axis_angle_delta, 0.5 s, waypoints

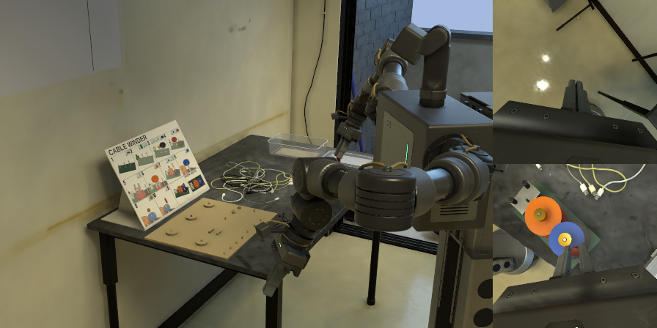R 61 -787 128, 41 8 -91, 19 -98 -1, 15. L 507 290 203, 42 0 -91, 0 -100 0, 2. Base. Camera 699 1454 925, -11 -93 -34, -99 12 0

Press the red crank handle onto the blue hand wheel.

right position: 0.0 0.0 0.3; rotation: -0.23 -0.97 -0.01 0.3; gripper: 3.0
left position: 0.0 0.1 0.0; rotation: -0.98 0.08 0.16 0.1; gripper: 6.0
base: 0.0 0.0 0.0
